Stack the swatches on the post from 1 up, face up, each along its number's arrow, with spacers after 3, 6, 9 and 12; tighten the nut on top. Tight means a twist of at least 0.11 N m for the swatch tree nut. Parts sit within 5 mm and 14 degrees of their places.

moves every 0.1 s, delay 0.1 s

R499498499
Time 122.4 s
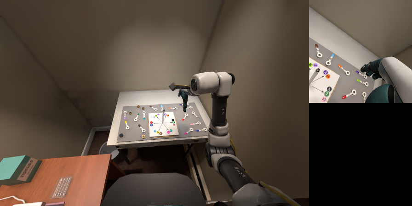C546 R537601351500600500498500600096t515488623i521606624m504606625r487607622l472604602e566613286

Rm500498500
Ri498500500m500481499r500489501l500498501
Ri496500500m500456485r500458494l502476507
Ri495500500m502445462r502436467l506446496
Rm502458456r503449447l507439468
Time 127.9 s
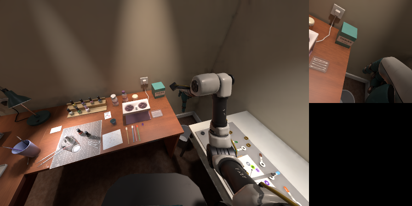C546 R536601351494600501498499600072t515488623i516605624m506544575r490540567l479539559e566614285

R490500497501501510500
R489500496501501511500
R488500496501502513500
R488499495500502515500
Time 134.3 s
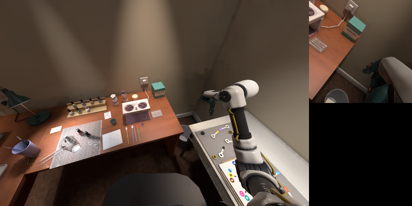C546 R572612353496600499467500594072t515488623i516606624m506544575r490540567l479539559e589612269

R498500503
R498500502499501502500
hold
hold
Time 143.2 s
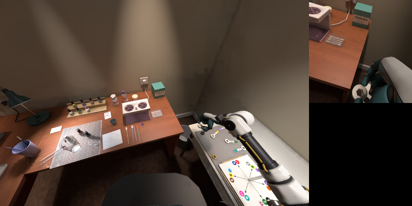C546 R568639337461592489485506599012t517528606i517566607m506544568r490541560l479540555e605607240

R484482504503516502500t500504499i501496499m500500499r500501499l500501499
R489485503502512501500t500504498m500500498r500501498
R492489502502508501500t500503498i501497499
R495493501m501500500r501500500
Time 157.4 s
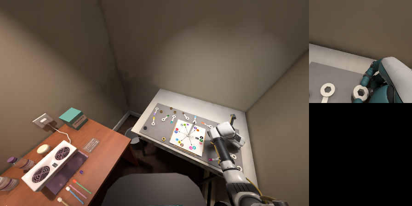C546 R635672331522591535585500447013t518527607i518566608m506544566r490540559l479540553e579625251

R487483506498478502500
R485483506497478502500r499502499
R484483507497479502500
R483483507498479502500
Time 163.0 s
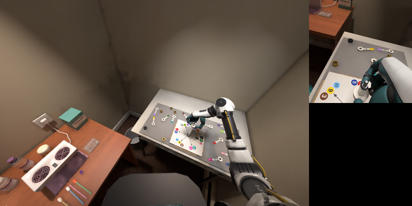C546 R560647339477591466417500555013t517527607i518566608m506544565r490543557l478541552e583617267

R499552499
R499547499
R499538499
R499527499
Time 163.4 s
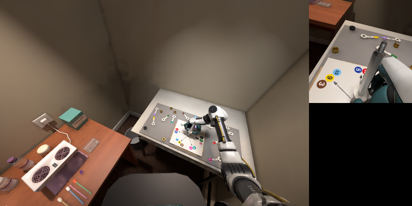C546 R560667339477591465417500555013t517527607i518566608m506544565r490543557l478541552e577620267

R499518499i501496499
R499509499t500501500i500499500
R499504499t500499500i500501500
Rt500496500i500503500
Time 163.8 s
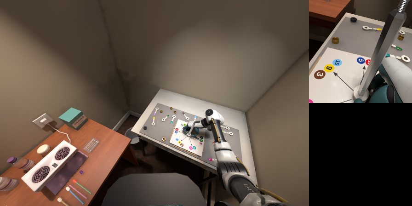C546 R560675339477591466417500555013t517527607i518566608m506544565r490543557l478541552e574621269

Rt499494501i499505499
Rt499494501i499506500m500499504r500500503l500499502
Rt500498500i499504500m500500506r500500504l501498503
Rt500500499i500501500m500500506r500498506l500498505
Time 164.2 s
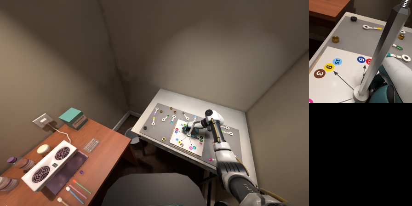C546 R560676339477591466417500555021t516521608i517571608m506544566r490543558l478541553e574621269

R501494501m500500505r500499504
R502487504r500500502l500500503
R507479510m500500502r500500502
R511473518499500500500m500500501l501500502
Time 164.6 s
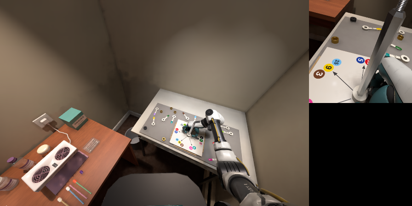C546 R561674340477591466417500555022t516521607i517572608m506544573r490541563l478539558e574621269

R513474521498504499500m500500501
R509481520497512497500r500499501
R505490516497518496500r500499501
R502493514498521495500
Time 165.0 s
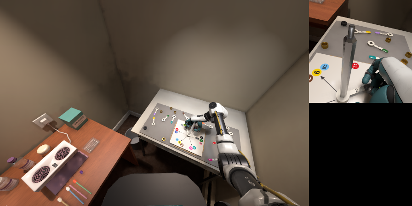C546 R565666347477591465420502560021t516521607i517572608m506544574r490541565l479539560e576616275

R501494514498521495500
R500494515498521495500
R499495516498521496500
R498495516499521496500
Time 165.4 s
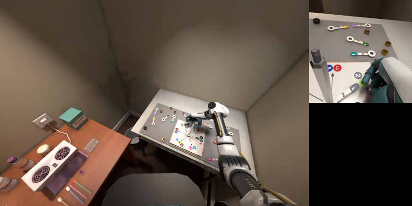C546 R566664353473591469440509579021t516521607i517572608m506544574r490540566l479539560e576618273

R498495516499521495500
R497495515499521495500
R497495515499521496500
R496496515499521496500
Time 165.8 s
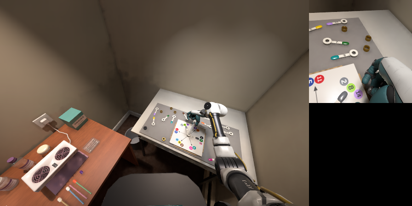C546 R565663360470592475465514593021t516521607i517572608m506544574r490540566l479539560e572620272

R497496515500521496500
R497496514500521496500
R497496513500521496500
R497497513499521496500
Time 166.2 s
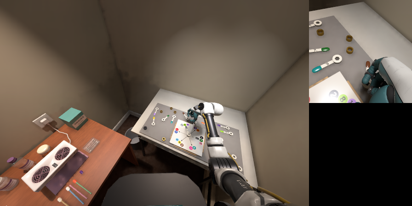C546 R565662366469593483492515598021t516521607i517572608m506544574r490540566l479539560e567622273

R496497513500521497500
R497498513500521497500
R497498512500521497500
R497498511500521496500
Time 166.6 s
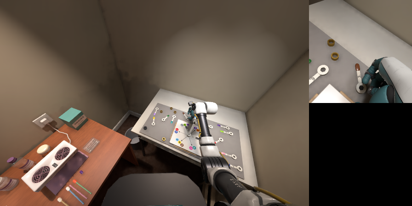C546 R564662372469595491520516597021t516521607i517572608m506544574r490540566l479539560e559623274

R497499511501521496500
R497500510502521497500
R498502509502521497500
R499503507502521497500
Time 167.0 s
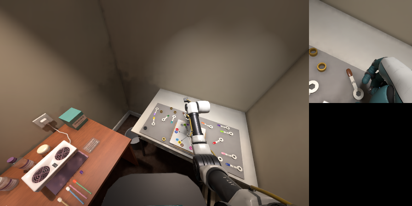C546 R563662377471596500547514587021t516521607i517572608m506544574r490540566l479539560e551623276

R499504507502521497500
R500505506503521498500
R500506505504521498500
R501508503504521498500
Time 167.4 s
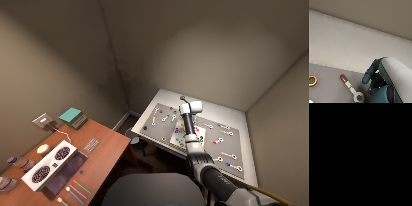C546 R563664380476596510570510571021t516521607i517572608m506544574r490540566l479539560e545622278

R502510502505521498500
R503512500505521499500
R503513498507520499500
R505514496508520500500
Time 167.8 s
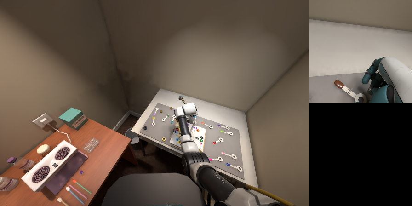C546 R565668382482596522586505550021t516521607i517572608m506544574r490540566l479539560e541622279

R505514494509518500500
R505513493508515501500
R503511494507511500500
R503507496505508500500
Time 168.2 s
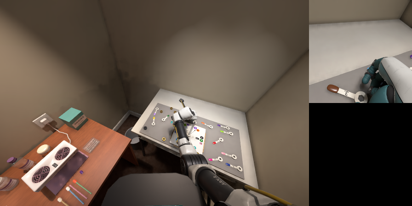C546 R567674381488593535596501528021t516521607i517572608m506544574r490540566l479539560e539623276

R501504497504505500500
hold
hold
hold
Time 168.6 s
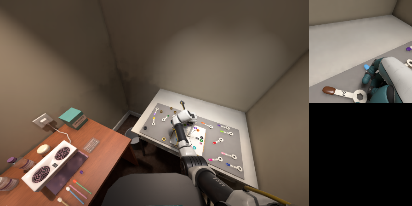C546 R568676380491591541598500521021t516521607i517572608m506544574r490540566l479539560e539624275

R500502499500501500500
R500507499
R500510498
R499510498t501505500i501495500
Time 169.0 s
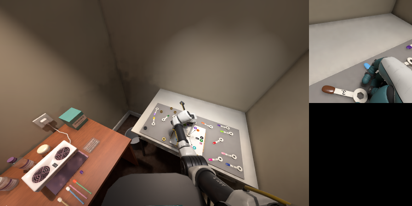C546 R568678380491591541598500520021t516521607i517572608m506544574r490540566l479539560e539624276

R499507499
Ri501495500
Rt500502500i500495500
R499499499t500502500i500495500
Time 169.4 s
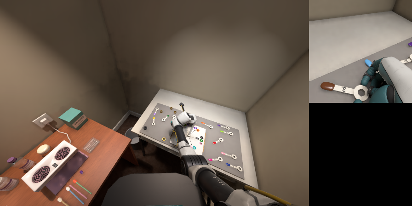C546 R568681380491591541598500520014t517526607i518567608m506544574r490540566l479539560e540623276

Rt500498499i500499499
Rt500501498i500498498m500500498r500500498l500501498
Rm500500497r500500497l501500497
Rt500504499i500497499m500500497r500500497l501500497
Ri500497500m500500497r500500497l501500497
R499496499t500502500m500500497r500500497
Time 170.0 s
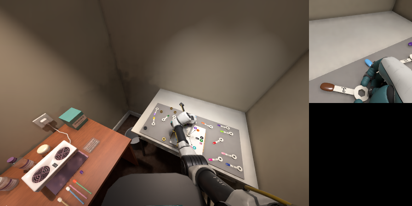C546 R568681380491591541598500520013t517526606i518565607m506544571r490540563l479539557e540623276

R499492499m500500497l500500498
R499486499m500500497r500501498l500501498
R499480499i501496498m500500497r500501498
R498474500498497500500t500502499
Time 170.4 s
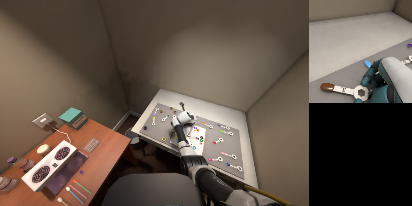C546 R568680380491591541598500520013t517527607i517565608m506544568r490540560l479539555e539624276

R496469502496491500500m500501498r500501498l500501499
R495465503494486500500l500501499
R496464501494482500500
R496463498495480500500
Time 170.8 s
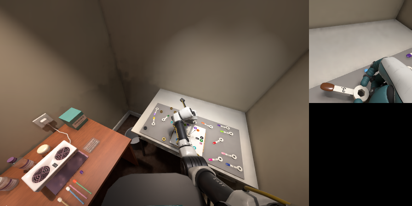C546 R567669380487592536596502529013t517527607i518565608m506545565r490541558l478541553e539624275

R497465494497478501500
R498466490498478502500
R499468487499478502500
R499470485499479502500
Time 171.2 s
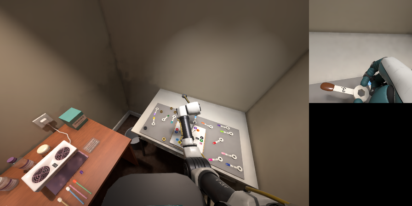C546 R566656378478594527584504554013t517527607i518565608m506545565r490542558l478541553e543625273

R499471484500478502500
R499472483500478502500
R499473482500478502500
R499474481501479502500
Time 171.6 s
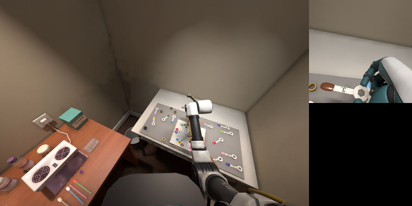C546 R565646373469593519565506575013t517527607i518565608m506545565r490542558l478541553e552627269

R498475480501478502500
R497476480501478502500
R497476479501478502500
R497478479501479502500
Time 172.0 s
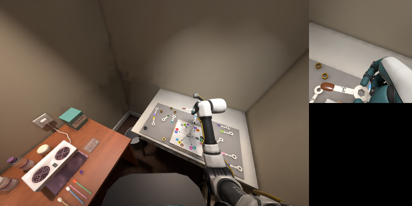C546 R565637365463592510541506591013t517527607i518565608m506545565r490542558l478541553e564626266

R496479478500479502500
R495483478500479502500
R495485477501479501500
R495489477501479501500
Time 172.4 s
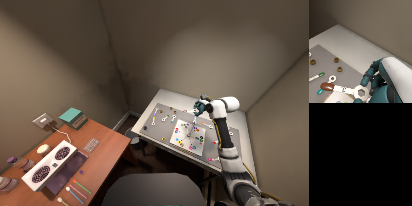C546 R563629357460592500514506599013t517527607i518565608m506545565r490542558l478541553e579622261

R495492477501479502500
R494497478501479502500
R495502479502479502500
R495506481502480502500
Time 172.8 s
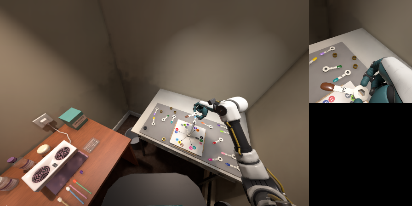C546 R561627348460591490486505599013t517527607i518565608m506545565r490542558l478541553e592616256

R496509485502483502500
R497509489502486502500
R498508493502490502500
R499505496501494501500
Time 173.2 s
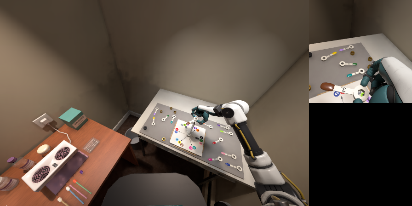C546 R560630341461591483463501593013t517527607i518565608m506545565r490542558l478541553e598612252

R499502498
R499500499500499500500
hold
hold
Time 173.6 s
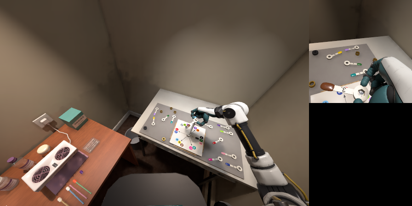C546 R560632340462591482457500590013t517527607i518565608m506545565r490542558l478541553e599611251

hold
hold
R498499500
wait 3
R499504500498500499500
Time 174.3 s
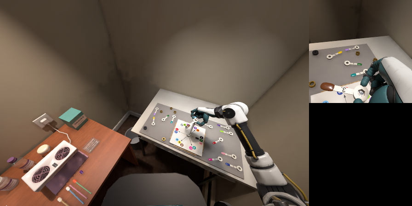C546 R560632340462591482457500590013t517527607i518565608m506545565r490542558l478541553e599611251

R499509500497499498500
R499512500497499498500
R499511500
R499510499
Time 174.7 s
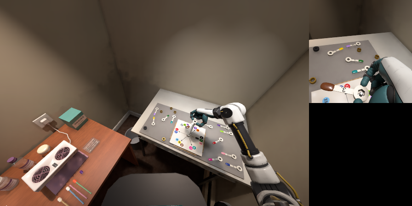C546 R560636340463591479457503590013t517527607i518565608m506545565r490542558l478541553e596614252

R499511499
R499516499
R499523500
R498532500
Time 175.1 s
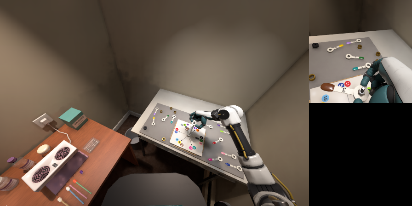C546 R560641340463591479457504590013t517527607i518565608m506545565r490542558l478541553e593616252

R499541500
R499548499
R499550499
R498546499
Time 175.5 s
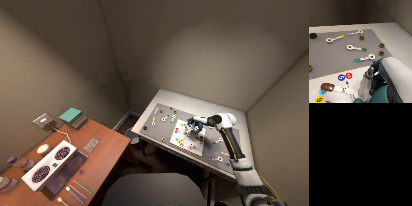C546 R560657340463590478456504590013t517527607i518565608m506545565r490542558l478541553e587621250

R499538500
R499527500
R499519499t499501499i500497499
R499510500i500499500
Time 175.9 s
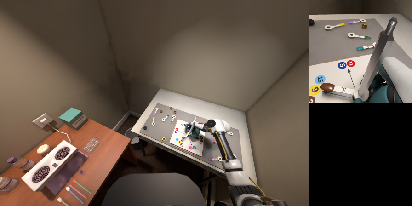C546 R560672340463590478456504590013t517527607i518565608m506545565r490542558l478541553e580625250

R499504500t500499500i500501500
R499500500500500500500t500496501i500503500
Rt500494500i500505500
Rt499494500i499506500m500499504r500500503l500499502
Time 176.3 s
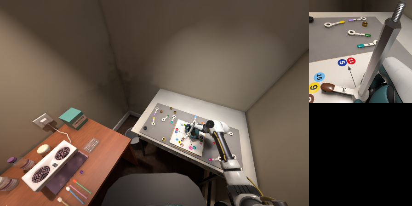C546 R560674340463590479457504590016t517525607i518567608m506545565r490542558l478541553e579625250

Rt500498499i499504500m500499507r500500504l500499504
Rm500499507r500499503
R501494500t500502499i500498499m500500506r500499506l501499505
R504487502501500500500t500504499i501495499m500500501r500499502l501499502
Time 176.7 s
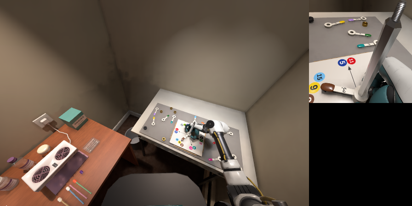C546 R560674340463590479456504590022t517521606i517572608m506543572r490541562l478540556e579625250

R511479505502500500500t500501500i500499500m500500502r500500504l501499502
R520473509503500501500t500503500i500498500m500500499r499500500l500500499
R523473516502505500500t500499500m500500501r500500502l500500501
R519478524499512499500t500502499i500497499m500500499r500500499l500500499
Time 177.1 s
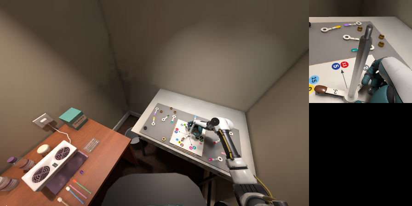C546 R565666343463591481457501590017t517524606i517569607m506543573r490540565l479539558e584622251

R509484531497518498500t500500501i500501501m500500501r500500501l500500501
R499488536497521498500
R491491538498522498500i500502501
R486494538498521498500
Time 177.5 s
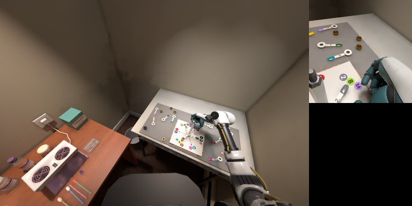C546 R568661355461591487479505598017t517524607i517569608m506543574r490540566l478539559e582621258

R482495538499521497500
R479496538499522497500
R477498537499522498500
R477500536499522498500
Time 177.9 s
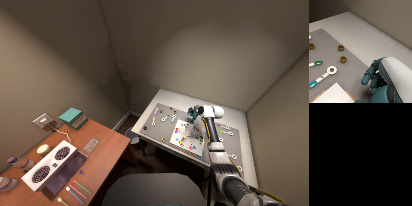C546 R562659370460592496507507600017t517524607i517570608m506544574r490540566l478539559e568624268

R476503534500522498500
R476506532501522498500
R477509529502522498500
R478512527503522499500
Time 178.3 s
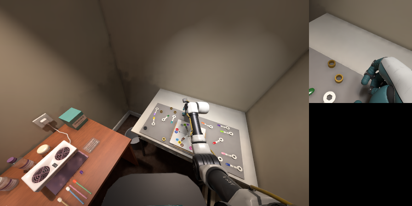C546 R554661383462592507534507594017t517524607i517570608m506544574r490540566l478539559e552623277

R479516525504522499500
R481520522504522499500
R483521518504520499500
R485522513504518499500
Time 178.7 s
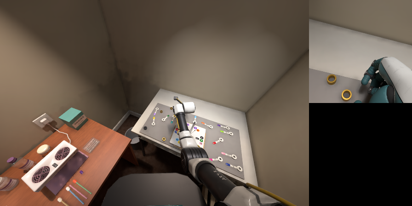C546 R548668393467592521560503580017t517524607i517570608m506544574r490540566l478539559e540619282

R489519509504515500500
R492517504503512500500
R496510502502508500500
R497505499
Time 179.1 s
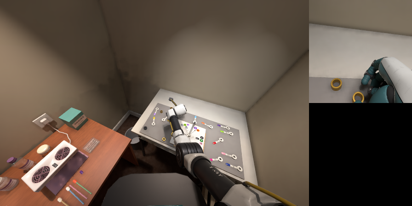C546 R544675397472591530573500568017t517524607i517570608m506544574r490540566l478539559e535616287

hold
hold
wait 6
R500502499
R499507498501500500500
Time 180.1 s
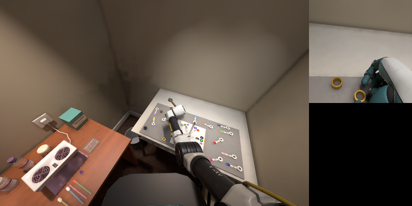C546 R544676397472591531575500567017t517524607i517570608m506544574r490540566l478539559e534615287

R499510498
R499510499t501505500i500495500
R500506499
R500503499i501495500
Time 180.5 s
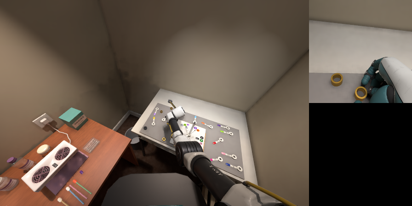C546 R544680397472591532575500567016t517525607i517569608m506544574r490540566l478539559e535614288

Ri500495500
Ri500497500
Rt500498499i500498499
Rt500501498i501497498m500500497r500500498l501500498
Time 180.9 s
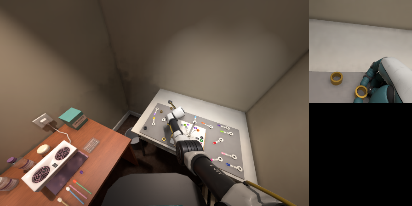C546 R544681397472591532575500567010t517529607i518564608m506543574r490540566l478539559e535614288

Rr500500497
Rt500504499i500496499m500500497l501500497
Ri500496499m500500497r500500497
R499496499m500500497r500500497l500500498
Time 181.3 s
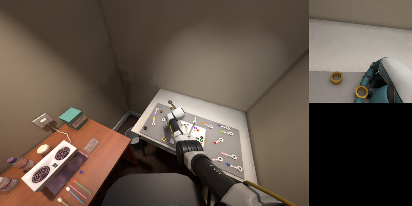C546 R544681397472591532575500567009t517529606i518563607m507544571r490540563l479539557e535614288

R499493499t501504499i501496498m500500497l500500498
R499487499i501495498m500500497r500500497l500501498
R499481499
R500472496500499500500t500503499m500500497r500501498l500501498
